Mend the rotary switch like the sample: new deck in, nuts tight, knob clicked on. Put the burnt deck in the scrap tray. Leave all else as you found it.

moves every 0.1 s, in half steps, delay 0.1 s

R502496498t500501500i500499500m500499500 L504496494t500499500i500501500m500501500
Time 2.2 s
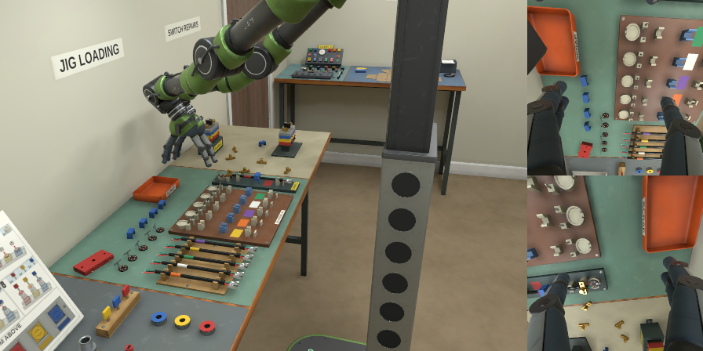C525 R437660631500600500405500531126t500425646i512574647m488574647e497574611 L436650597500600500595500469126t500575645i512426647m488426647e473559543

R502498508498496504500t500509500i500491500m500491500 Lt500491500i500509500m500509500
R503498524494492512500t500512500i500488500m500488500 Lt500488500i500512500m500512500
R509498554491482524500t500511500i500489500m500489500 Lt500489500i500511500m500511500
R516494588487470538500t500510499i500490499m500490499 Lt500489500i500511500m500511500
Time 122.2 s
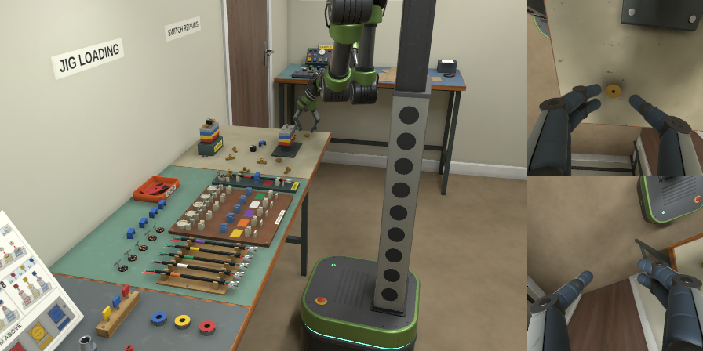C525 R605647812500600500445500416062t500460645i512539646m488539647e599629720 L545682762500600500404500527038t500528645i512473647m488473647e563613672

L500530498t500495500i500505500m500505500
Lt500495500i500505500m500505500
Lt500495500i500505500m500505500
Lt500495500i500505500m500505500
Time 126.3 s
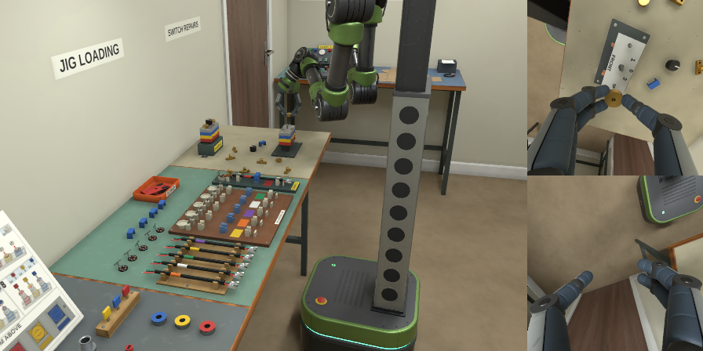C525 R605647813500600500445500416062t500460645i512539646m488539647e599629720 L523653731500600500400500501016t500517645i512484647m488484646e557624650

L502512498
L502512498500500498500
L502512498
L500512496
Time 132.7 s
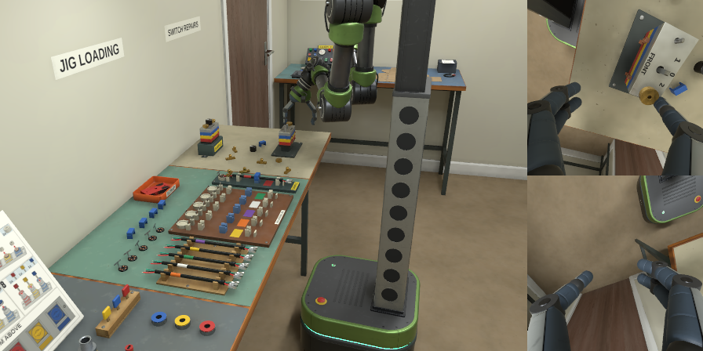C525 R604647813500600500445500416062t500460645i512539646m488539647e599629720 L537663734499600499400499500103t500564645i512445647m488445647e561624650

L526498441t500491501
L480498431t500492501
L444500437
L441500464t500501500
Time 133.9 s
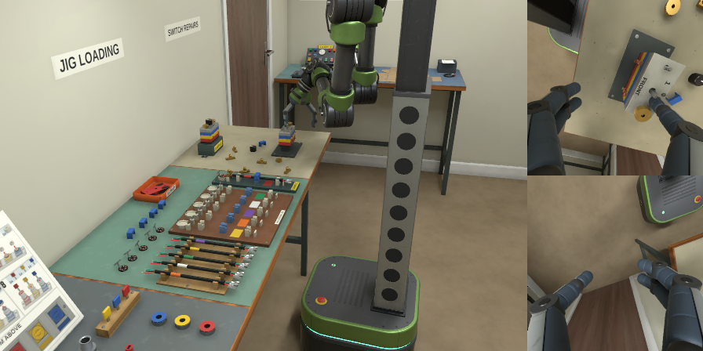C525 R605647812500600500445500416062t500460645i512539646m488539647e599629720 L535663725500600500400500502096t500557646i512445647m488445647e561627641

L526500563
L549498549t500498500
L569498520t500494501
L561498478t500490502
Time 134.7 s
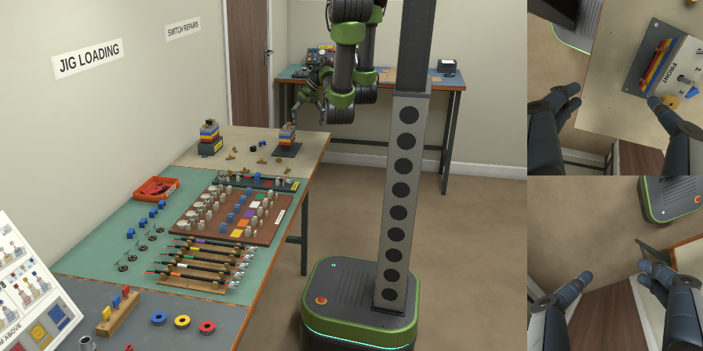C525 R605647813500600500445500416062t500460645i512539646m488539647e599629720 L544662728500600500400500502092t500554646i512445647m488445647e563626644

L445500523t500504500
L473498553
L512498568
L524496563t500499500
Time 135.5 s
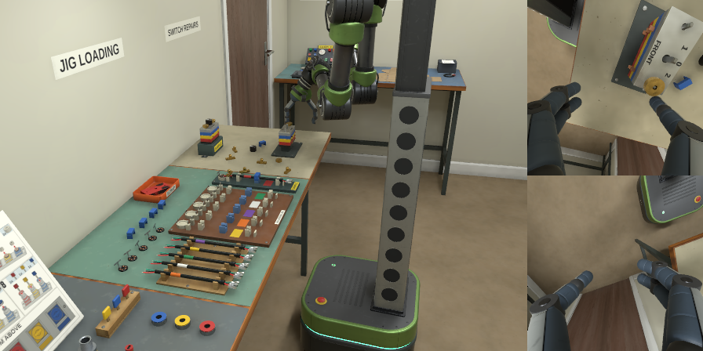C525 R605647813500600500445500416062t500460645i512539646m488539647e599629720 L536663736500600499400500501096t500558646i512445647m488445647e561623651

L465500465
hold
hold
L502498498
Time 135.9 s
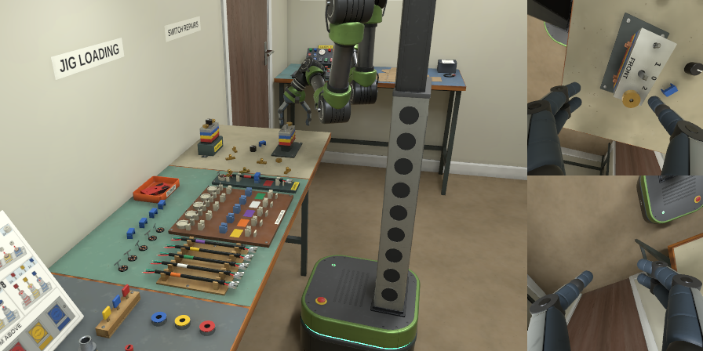C525 R605647812500600500445500416062t500460645i512539646m488539647e599629720 L529663731500600500400500502095t500556646i512445647m488445647e559625647

hold
L500498496500498500500t500497500i500504500m500504500
L494498496500484500500t500496500i500505500m500505500
L486498496500466500500t500496500m500505500
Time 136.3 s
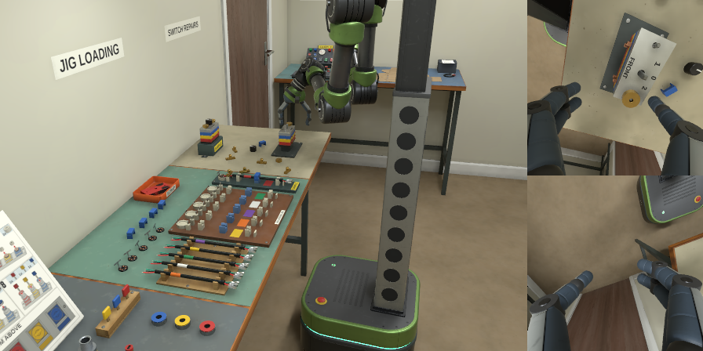C525 R605647813500600500445500416062t500460645i512539646m488539647e599629720 L530663731500600500400500501094t500556646i512445647m488445647e559625647

L480498499500450500500t500496500i500505500m500505500
L476498497500440500500t500496500i500505500m500505500
L474496497500440500500t500496500i500505500m500505500
L476496497500444502500t500496500i500505500m500505500
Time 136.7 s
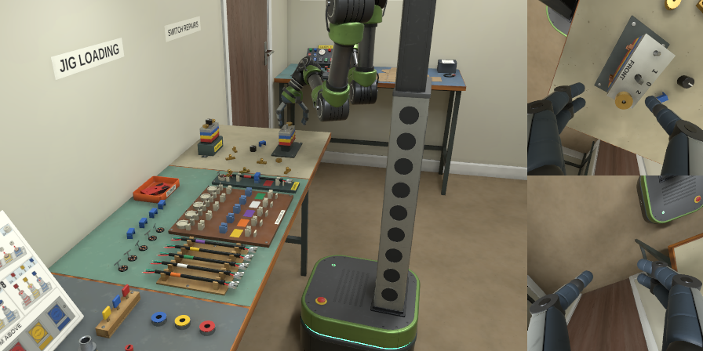C525 R605647812500600500445500416062t500460645i512539646m488539647e599629720 L527662731500600500402500479083t500551646i512451647m488451647e558623651

L484496496500460502500t500495500i500505500m500505500
Li500505500m500505500
Lt500495500i500505500m500505500
L500498498t500495500i500505500m500505500
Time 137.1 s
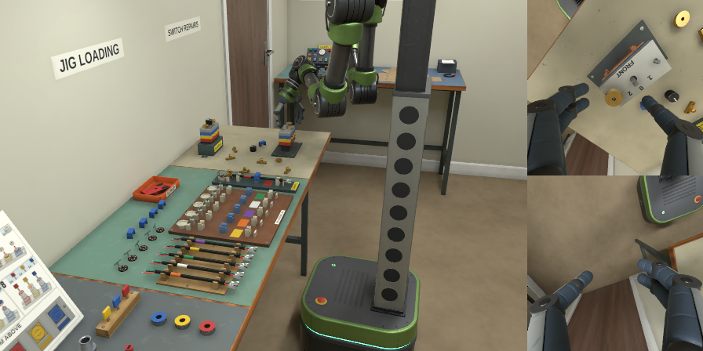C525 R605647813500600500445500416062t500460645i512539646m488539647e599629720 L524662731500600500411500455072t500546646i512456647m488457647e556622655

Lt500495500i500505500m500505500
Lt500495500i500505500m500505500
Lt500495500i500505500m500505500
Lt500495500i500505500m500505500
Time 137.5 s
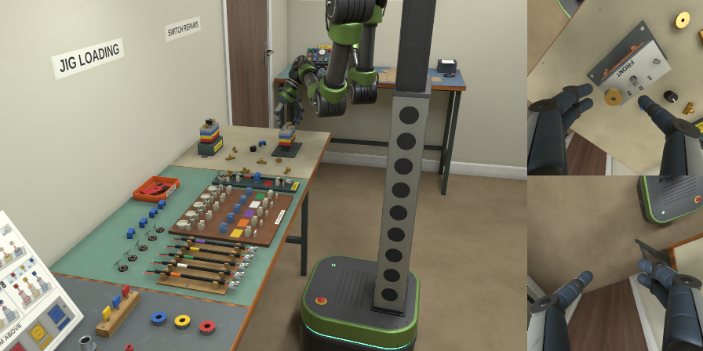C525 R605647812500600500445500416062t500460645i512539646m488539647e599629720 L523662731500600500411500454062t500541646i512462647m488462647e556622655

Lt500495500i500505500m500505500
Lt500495500i500505500m500505500
Lt500495500i500505500m500505500
Lt500495500i500505500m500505500
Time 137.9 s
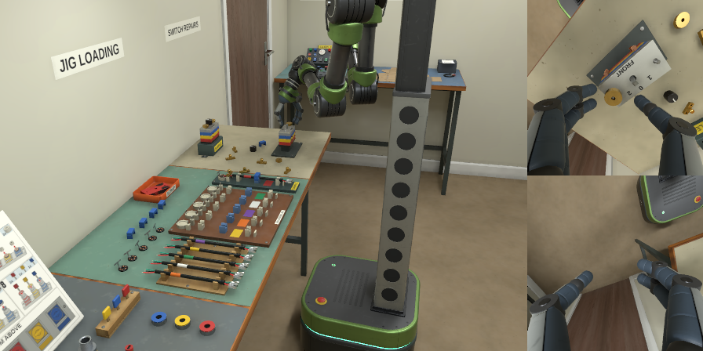C525 R605647812500600500445500416062t500460645i512539646m488539647e599629720 L523662731500600500411500454051t500535646i512467647m488467647e556622655

Lt500495500i500505500m500505500
Lt500495500i500505500m500505500
Lt500494500i500505500m500505500
Lt500494500i500505500m500505500
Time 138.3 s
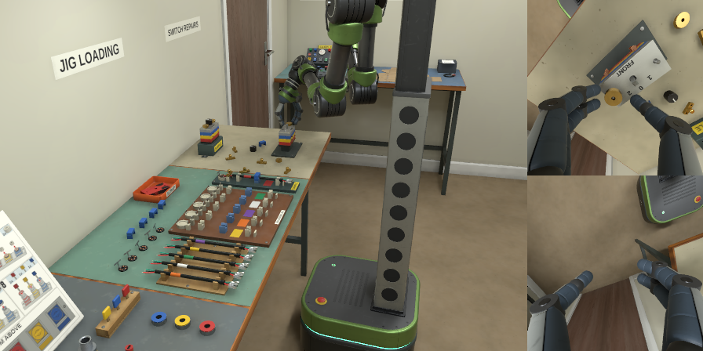C525 R605647813500600500445500416062t500460645i512539646m488539647e599629720 L523662731500600500411500454040t500530646i512473647m488473647e556622655

Lt500494500i500505500m500505500
Lt500494500i500505500m500505500
Lt500494500i500505500m500505500
Lt500494500i500505500m500505500
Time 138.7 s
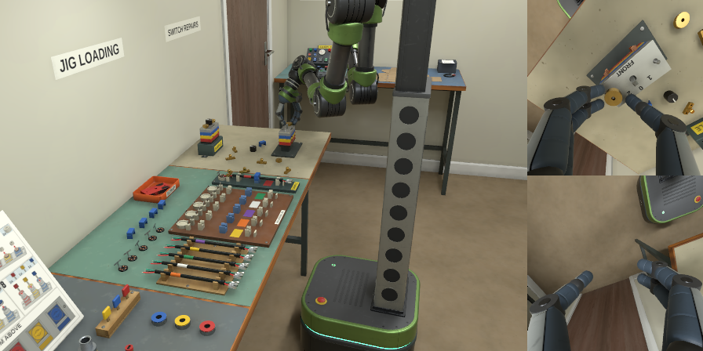C525 R605647813500600500445500416062t500460645i512539646m488539647e599629720 L523662731500600500411500454027t500523646i512478647m488478647e556622655

Lt500494500i500505500m500505500
Lt500494500i500505500m500505500
Lt500498500i500501500m500501500
Lt500491496i500507497m500506497
Lt500483492i500513495m500513495
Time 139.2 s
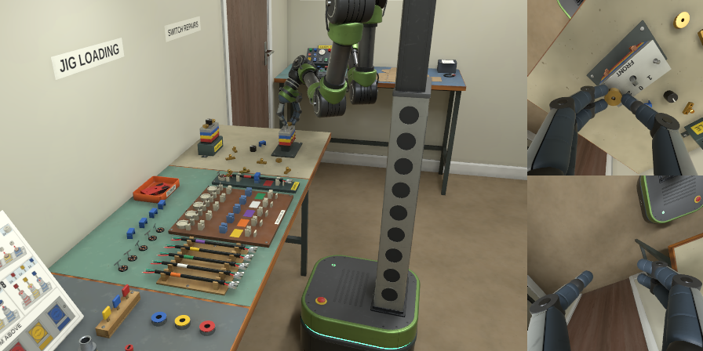C525 R605647812500600500445500416062t500460645i512539646m488539647e599629720 L523662731500600500411500454016t500516646i512483647m488483647e556622655

Lt500478488i500518492m500517492
Lt500479489m500517493
Li500518493
Lt500480491m500518493
Lt500481491
L500504498500508500500i500515494m500515494
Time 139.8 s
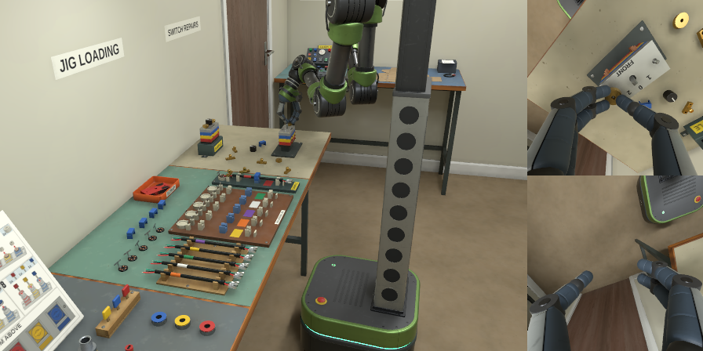C525 R605647812500600500445500416062t500460645i512539646m488539647e599629720 L523661731499600500411499454007t500510642i512486646m488486645e556621655

L500506498500524498500
L500506498500538498500
L500506498500548500500
L500508498500552500500
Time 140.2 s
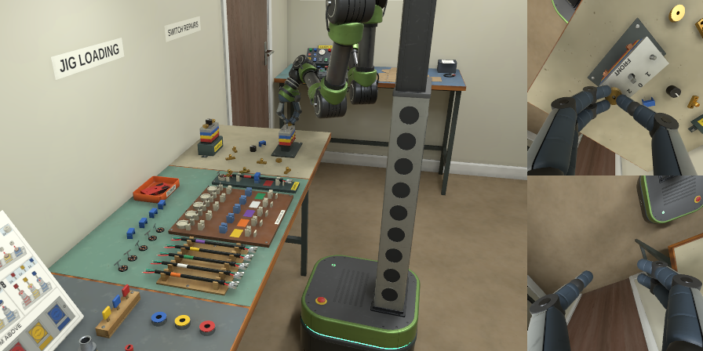C525 R605647812500600500445500416062t500460645i512539646m488539647e599629720 L523661731500600500406500466007t500510642i512486646m488486645e556622654

L500508498500552500500
L500508498500552500500
L500508498500552500500
L500508498500554500500
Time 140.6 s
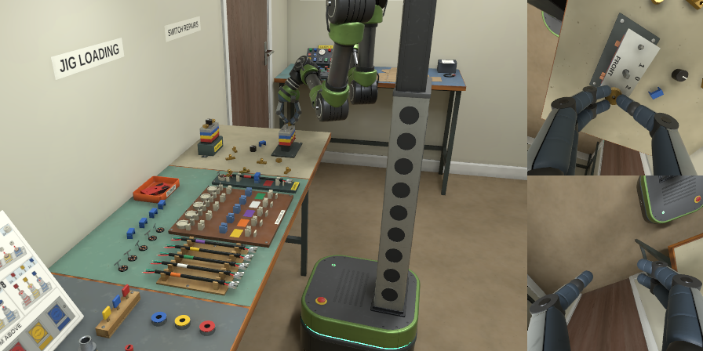C525 R605647812500600500445500416062t500460645i512539646m488539647e599629720 L523661731500600500400500493007t500510642i512486646m488486645e557624650

L500508498500554500500
L500508498500554500500
L500508498500552500500
L500508498500552500500
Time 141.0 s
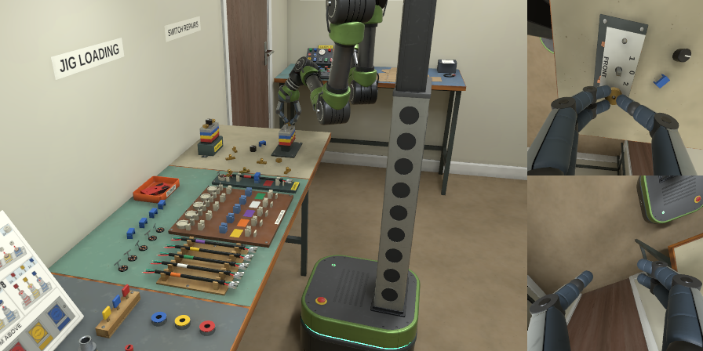C525 R605647812500600500445500416062t500460645i512539646m488539647e599629720 L523661731499600500403499522007t500510642i512486646m488486645e558625645

L500508498500552500500
L500508498500554500500
L500508498500554500500
L500508498500554498500
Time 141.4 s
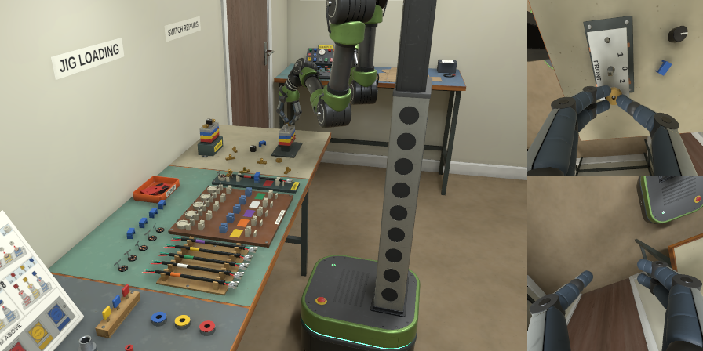C525 R605647812500600500445500416062t500460645i512539646m488539647e599629720 L523661731499600500413499549007t500510642i512486646m488486645e558626641

L500508498500552498500
L500508498500544500500
L500508498500530500500
hold
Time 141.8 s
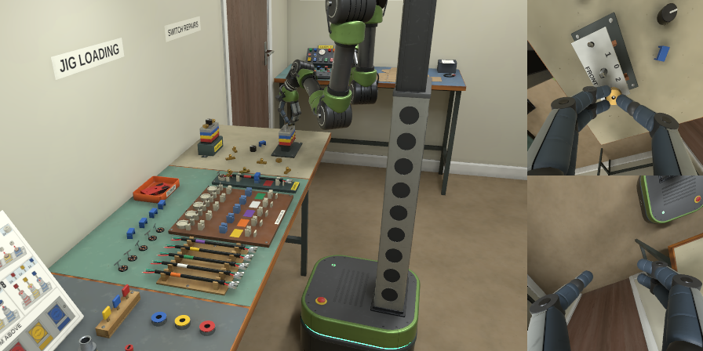C525 R605647812500600500445500416062t500460645i512539646m488539647e599629720 L524661731500600500429500570007t500510642i512486646m488486645e558627638

hold
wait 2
L500506498t500485493m500514494
Lt500493497i500507497m500507497
Lt500510502i500493500m500493500
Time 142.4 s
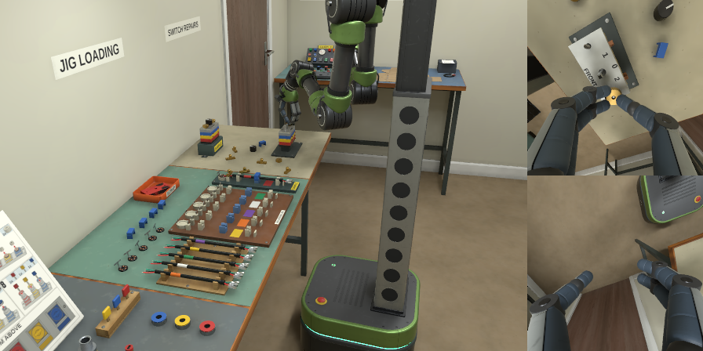C525 R605647812500600500445500416062t500460645i512539646m488539647e599629720 L524661731500600500431500573007t500510642i512486646m488486645e558627638

Lt500521503i500483501m500483501
Lt500525503i500481501m500481501
L502502498t500525503
L502482496t500509500i500493500m500493500
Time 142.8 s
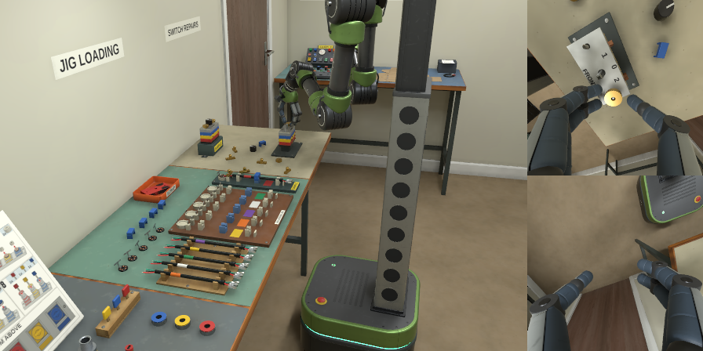C525 R605647813500600500445500416062t500460645i512539646m488539647e599629720 L523662731500600500432500573041t500529645i512471646m488471646e558627638

L502466494t500501500i500499500m500498500
L498450482500494500500
L491442464500488500500m500501500
L480452429500474500500
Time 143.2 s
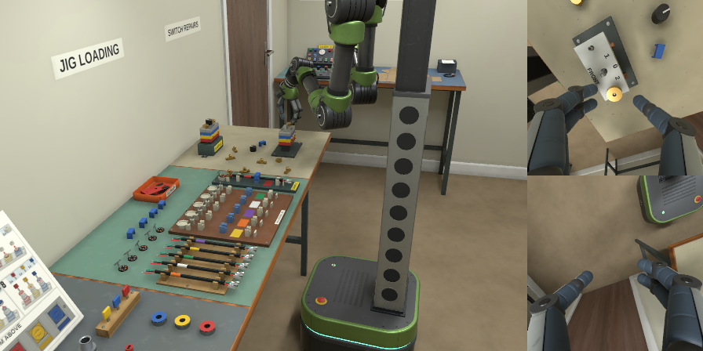C525 R605647812500600500445500416062t500460645i512539646m488539647e599629720 L523657730500600500431500572049t500534645i512468646m488468646e558627638

L471466395500462500500
L465484373500454500500
L465494369500454500500
L469506389500460500500
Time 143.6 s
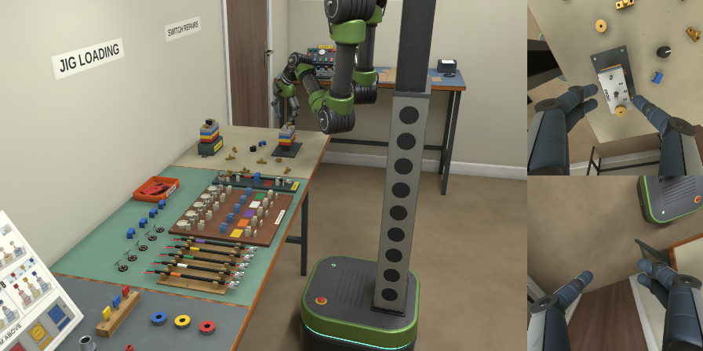C525 R605647813500600500445500416062t500460645i512539646m488539647e599629720 L518652715500600500418500557048t500533645i512468646m488468646e559628631

L476520413498468500500
L480550427498474500500
L480580429498474502500
L480602427500474502500
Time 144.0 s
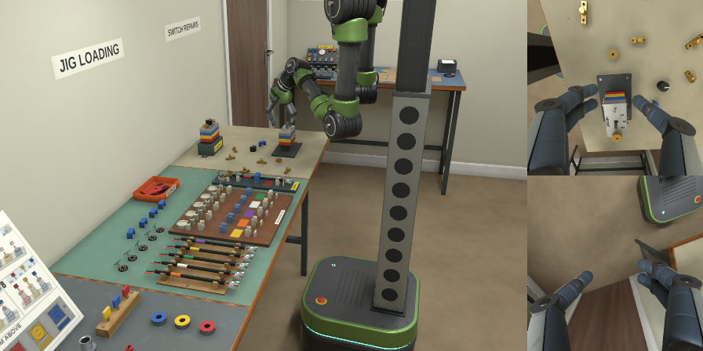C525 R605647812500600500445500416062t500460645i512539646m488539647e599629720 L514656700500600500409500541048t500533645i512468646m488468646e563629620

L482608428500474502500
L487594444500480500500
L493574464
L496544482
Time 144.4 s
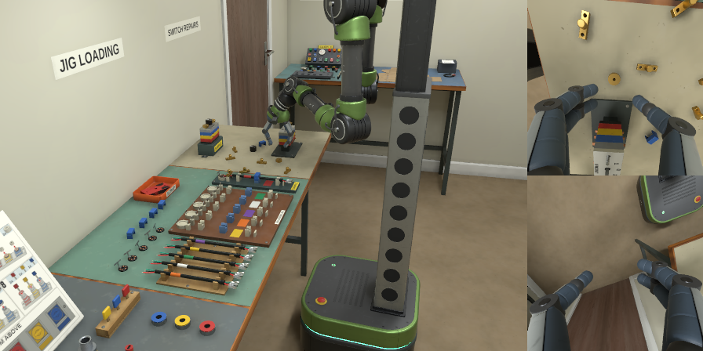C525 R605647812500600500445500416062t500460645i512539646m488539647e599629720 L511672690500600500404500529048t500533645i512468646m488468646e568629610

L500522494
hold
hold
hold
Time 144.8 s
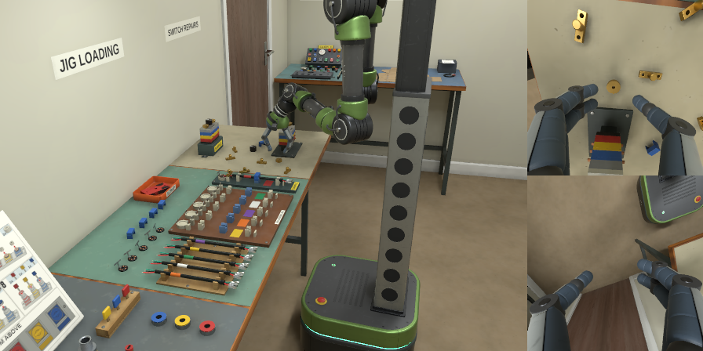C525 R605647812500600500445500416062t500460645i512539646m488539647e599629720 L511677689500600500404500527048t500533645i512468646m488468646e569629609

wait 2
L502516498t500495500i500505500m500504500
L502532498
L502550498m500504500
L502554498t500495500i500505500m500504500
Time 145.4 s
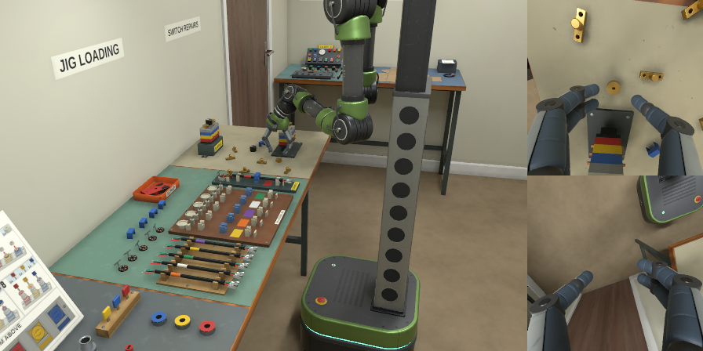C525 R605647812500600500445500416062t500460645i512539646m488539647e599629720 L511679689500600500404500527042t500530645i512471646m488471646e569629608

L502546498t500495500i500505500m500504500
L500532498m500504500
Lt500495500i500505500m500504500
Lt500495500i500504500m500504500
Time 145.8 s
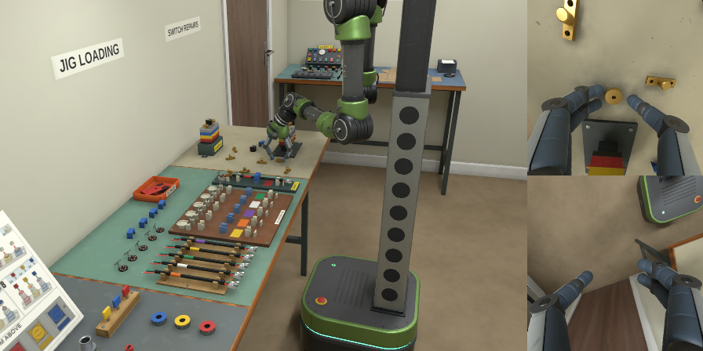C525 R605647812500600500445500416062t500460645i512539646m488539647e599629720 L511686689500600500404500528032t500525645i512476646m488475646e569629608

Li500504500m500504500
Lt500495500i500504500m500504500
Lt500496500i500504500m500504500
Lt500496500i500504500m500504500
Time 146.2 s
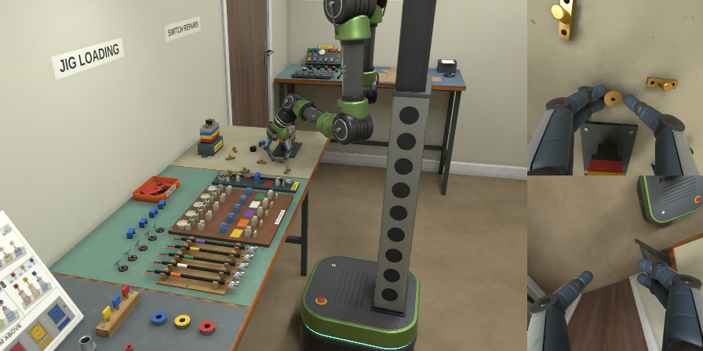C525 R605647812500600500445500416062t500460645i512539646m488539647e599629720 L511687689500600500404500527023t500520645i512481646m488479646e569629608

Lt500495500i500505500m500504500
Lt500501500i500499500m500504500
Lt500499500i500501500m500501500
L502500498t500495498i500504498m500502499
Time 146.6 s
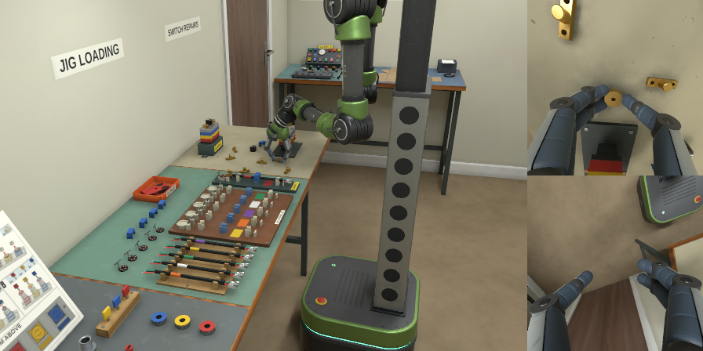C525 R605647812500600500445500416062t500460645i512539646m488539647e599629720 L511687689500600500404500527018t500518646i512483647m488482647e569629608

Lt500491497i500506498m500504499
Lt500493498i500505499m500503499
L502492498t500494498i500505499m500504499
L502478498m500505498
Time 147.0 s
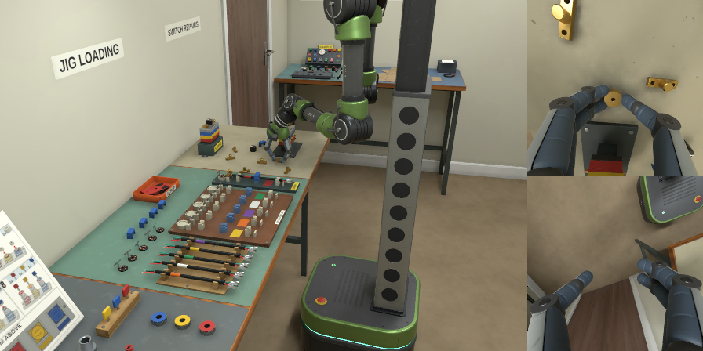C525 R605647812500600500445500416062t500460645i512539646m488539647e599629720 L511687689500600500404500527016t500516645i512483647m488482647e569629608

L502452504i500506498
L504422512500498500500t500494498
L507394524500494500500
L511378536500492500500
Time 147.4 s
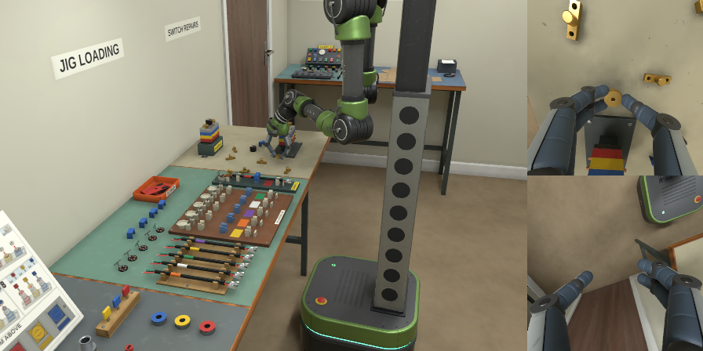C525 R605647812500600500445500416062t500460645i512539646m488539647e599629720 L511681689500600500404500527016t500516645i512483647m488483646e569629608

L515372546500490500500
L517374554500490500500t500493497i500507497m500506498
L520388558500488500500t500492497
L520414562500486500500i500507498
